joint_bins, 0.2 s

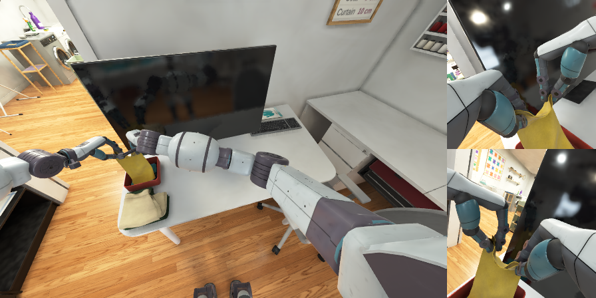R joints 60 2 -75 88 15 -54 60, 631 380 519, 16 36 -92, 83 46 32, 0, tips 21 51 154, 31 66 156, 5 56 152. L joints 88 85 -110 105 76 -5 21, 616 467 516, 28 -29 -91, -93 14 -33, 0, tips 20 -50 152, 30 -66 155, 6 -65 154. Torso joints 570. Base. Head -5 48. Camera 104 -7 1073, 67 -6 -74, -9 -100 0

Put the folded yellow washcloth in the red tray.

127 127 127 122 123 136 128 1 128 128 128 128 128 128 128 128 128 108 124 145 123 109 135 143 0 128 128 128 128 128 128 128 128 128 128 128 128 128 128 128
